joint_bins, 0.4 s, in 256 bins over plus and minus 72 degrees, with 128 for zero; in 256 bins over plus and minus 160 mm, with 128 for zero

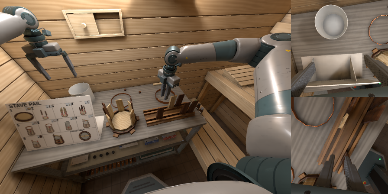R joints 108 48 -109 115 -81 80 136, 544 -247 1067, -1 1 -100, -95 -31 0, 26. L joints 105 37 -91 68 98 -102 31, 723 334 1199, 0 0 -100, 0 -100 0, 128. Torso joints 780. Base. Camera 136 -19 1508, 69 -17 -71, -24 -97 0

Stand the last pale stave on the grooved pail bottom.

125 138 125 118 124 127 131 51 128 128 128 128 128 128 128 255 128 128 128 128
